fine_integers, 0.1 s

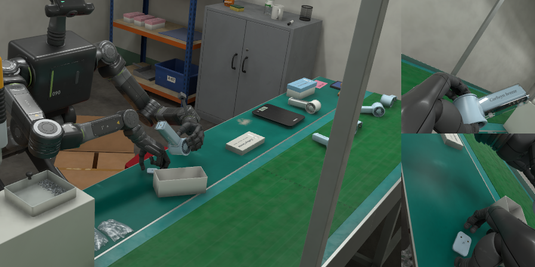R 483 94 22, 0 0 -100, 74 68 0, 53, tips 15 13 124, 24 81 126, 6 81 125, -10 40 66, -22 39 60. L 597 103 175, 11 -98 -18, -96 -5 -28, 49, tips 10 -15 124, 20 -79 125, 6 -80 126, -11 -81 121, -27 -74 109. Camera 1546 -1152 965, -51 74 -43, 79 61 10
48309,9402,2183,-12624,-28752,-2,5340,1476,1259,12436,2358,8104,12557,626,8093,12507,-982,3987,6606,-2154,3878,5954,59658,10341,17547,12755,-15295,13798,4922,1005,-1516,12380,2017,-7897,12540,554,-7978,12556,-1083,-8054,12139,-2750,-7400,10916

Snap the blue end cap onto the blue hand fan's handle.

48274,9407,1363,-12633,-28750,-22,5338,1461,1256,12432,2428,8081,12562,558,8116,12512,-986,3979,6607,-2110,3931,5913,59647,10347,17615,12741,-15288,13814,3408,1825,-6730,10258,1999,-4887,11730,440,-6173,12062,-1137,-7270,12061,-2736,-7389,10915
